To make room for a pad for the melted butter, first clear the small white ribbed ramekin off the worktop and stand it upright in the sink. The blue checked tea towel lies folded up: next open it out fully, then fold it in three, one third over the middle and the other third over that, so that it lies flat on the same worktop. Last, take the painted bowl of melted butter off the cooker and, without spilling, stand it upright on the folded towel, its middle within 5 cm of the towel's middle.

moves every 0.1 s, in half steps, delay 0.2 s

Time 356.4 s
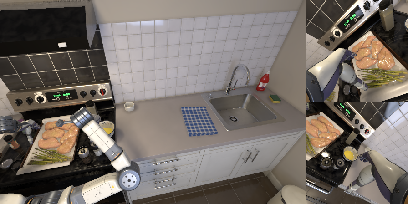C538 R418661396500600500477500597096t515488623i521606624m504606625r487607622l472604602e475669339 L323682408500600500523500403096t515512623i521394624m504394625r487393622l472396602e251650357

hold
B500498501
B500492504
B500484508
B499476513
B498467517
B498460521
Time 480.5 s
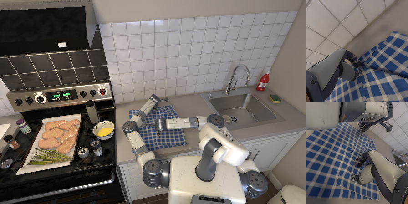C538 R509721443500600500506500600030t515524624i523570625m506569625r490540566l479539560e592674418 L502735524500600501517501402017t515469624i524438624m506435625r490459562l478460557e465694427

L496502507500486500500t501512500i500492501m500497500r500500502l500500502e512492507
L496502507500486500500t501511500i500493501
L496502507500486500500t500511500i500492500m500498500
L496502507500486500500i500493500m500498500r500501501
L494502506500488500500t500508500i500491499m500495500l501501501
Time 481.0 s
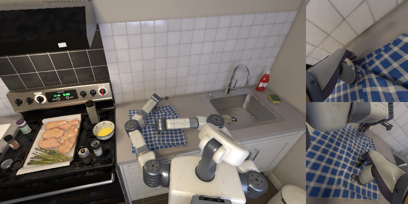C538 R509721443500600500506500600030t515524624i523570625m506569625r490540566l479539560e592674418 L501735526500600501529501404041t515483623i524427625m506428625r490459565l478460559e468693428

L494502506502488501500i500497500r500501501
L494502506502486501500t500506500i500498500m500495500
L495502504500488500500
L497502505500490500500t500505501i500497500m500495500
L496502507500494500500
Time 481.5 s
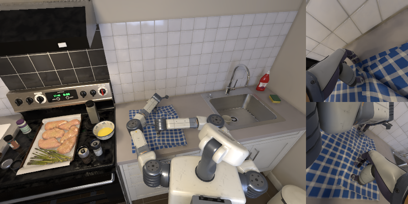C538 R509721443500600500506500600030t515524624i523570625m506569625r490540566l479539560e592674418 L499735527500600501540501408056t515491623i524420625m506422625r490460566l479461560e471693429

L496502507t501502501i500498500
Lt501500501
Lt501498500
Lt501496500
Lt501495500
Lt501495500
Lt500495500
Lt500495500
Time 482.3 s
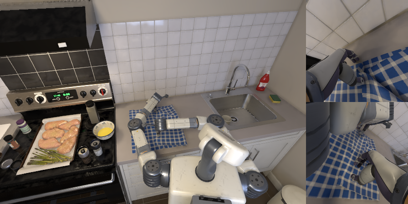C538 R509721443500600500506500600030t515524624i523570625m506569625r490540566l479539560e592674418 L499735528500600501542501409059t515492624i524418625m506418625r490460566l479461560e473692430

Lt500495501
hold
hold
L499488502t500499500
L499474502t500491499i500505500m500504499r500500499l500499499
L500468500t500497499m500505500r499500500
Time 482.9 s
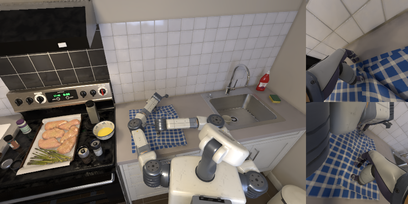C538 R509721443500600500506500600030t515524624i523570625m506569625r490540566l479539560e592674418 L499735528500600501542501409056t515488625i524418625m506418625r490460566l479461560e473692430

L503472495500504500500t500489499i500512500m500512500r499500500
L504482493500508500500t500490500i500511500m500511501r500500501
L504490493500510500500t500491499i500504499m500503499r501500500
L504496493498510499500t502477494i499510498m500509497r500500497l500500498
L507498493498510499500t499500500i500501500m500502500r500499500l500501500
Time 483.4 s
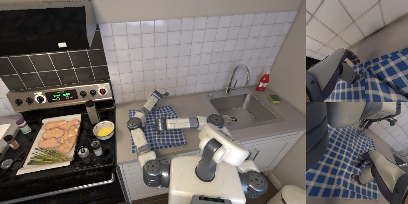C538 R509721443500600500506500600030t515524624i523570625m506569625r490540566l479539560e592674418 L499729527500600501539501408030t515475624i524430625m506430625r490460566l479460559e471690429

L508498491498510499500t501490497i499508499m500509498r500500499l500500499
L506498490500510500500t499509503i500498501m500499502r500500502l501500502
L505500491500510500500t500494499i500503499m500503499r500500499l501500500
L505502491498510499500t499508502i501497501m500496501r500500501l500500501
L506508494498508499500m500498501
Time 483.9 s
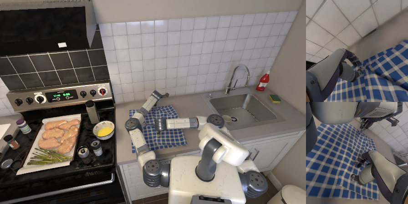C538 R509721443500600500506500600030t515524624i523570625m506569625r490540566l479539560e592674418 L501728525500600500530501405019t516468623i523435624m506435624r490460565l479461559e468690428

L503516495500506500500
L501522498t500503501
L500524500e497504498
L500526500
L500524500
